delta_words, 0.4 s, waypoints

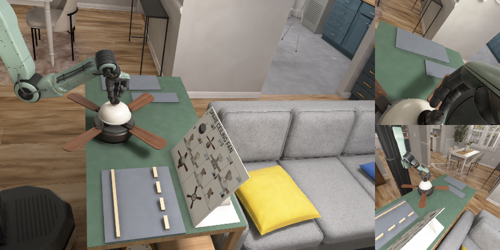R -195 800 1199, 0 100 -1, 29 1 96, 34, tips 19 30 148, 31 83 150, 8 82 149, -13 48 79. Base. Camera 1014, 10 60 79, 99 -16 0

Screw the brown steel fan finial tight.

R right 0 close 3t500502500i500497500m500497500r500500500 B500500500
